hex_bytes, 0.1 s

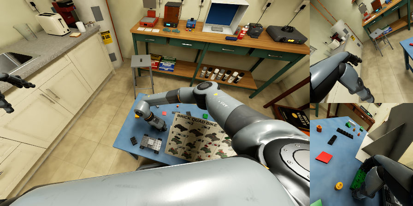R 26 695 288, 0 100 1, 92 1 -40, 58, tips 16 6 124, 27 80 125, 6 80 124, -13 40 63. L -516 306 248, 0 100 1, 12 1 -99, 96, tips 17 13 122, 29 -106 123, 6 -107 125, -18 -107 121. Base. Head -7 55. Camera 718, 0 82 58, 100 0 0

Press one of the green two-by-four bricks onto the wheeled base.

7DD7F177E8007FF7AA8E2800800800800800800800800800800800800800800800800800800000800800800800800800800800800800800800800800800800800
